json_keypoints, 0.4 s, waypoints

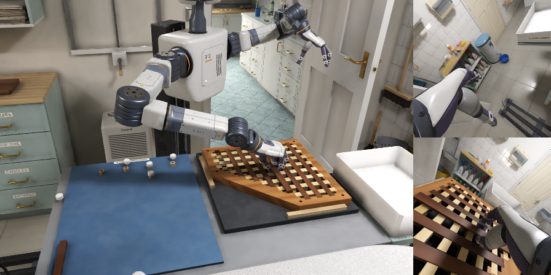R 547 -238 59, 12 21 -97, 65 72 24, 13, tips 15 33 124, 23 61 126, 7 61 126, -10 43 56, -22 42 51. L 451 300 279, 1 0 -100, -96 -30 0, 96, tips 15 12 123, 21 -106 124, 4 -106 125, -13 -107 122, -28 -104 102. Base. Camera 921 -1163 700, -51 72 -48, 81 58 1
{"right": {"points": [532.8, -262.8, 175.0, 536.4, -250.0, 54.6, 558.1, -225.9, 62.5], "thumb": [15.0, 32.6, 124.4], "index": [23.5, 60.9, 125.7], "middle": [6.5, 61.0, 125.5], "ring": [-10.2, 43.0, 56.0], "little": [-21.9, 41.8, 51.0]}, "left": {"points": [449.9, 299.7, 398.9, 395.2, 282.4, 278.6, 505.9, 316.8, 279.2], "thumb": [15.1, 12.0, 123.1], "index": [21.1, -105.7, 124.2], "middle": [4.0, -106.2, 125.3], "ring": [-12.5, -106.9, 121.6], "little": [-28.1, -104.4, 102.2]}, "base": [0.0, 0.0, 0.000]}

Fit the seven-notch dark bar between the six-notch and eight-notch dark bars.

{"right": {"points": [546.1, -247.3, 178.2, 542.0, -244.0, 57.8, 555.7, -228.7, 59.5], "thumb": [15.9, 42.6, 121.5], "index": [22.5, 54.9, 123.8], "middle": [5.9, 55.7, 123.1], "ring": [-10.3, 43.3, 55.7], "little": [-21.5, 41.8, 51.0]}, "left": {"points": [449.9, 299.9, 398.9, 395.1, 282.6, 278.6, 505.9, 316.9, 279.1]}, "base": [-0.2, -0.2, 0.000]}
